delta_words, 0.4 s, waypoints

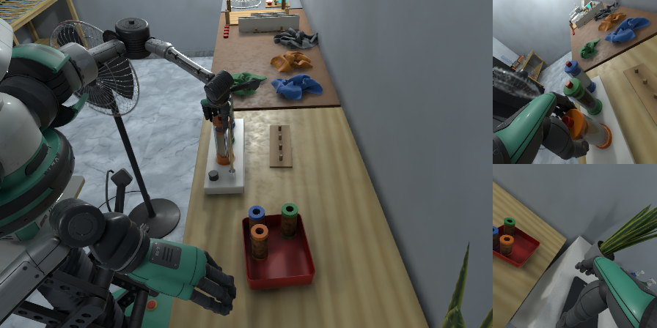R -110 503 270, 0 100 0, 100 0 0, 96, tips 15 -12 123, 21 106 124, 4 106 125, -13 107 122, -28 104 102. L -105 621 900, 0 100 1, 29 1 -96, 58, tips 16 -10 125, 21 -83 126, 4 -82 125, -13 -83 122, -26 -83 111. Base. Camera 806, -3 66 75, 100 4 0

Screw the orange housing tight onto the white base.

R right 0t500500500 L left 1 ccw 11 tipleft 1 close 22t501477497i500513499m500507499r500506500l499493498 B500500500
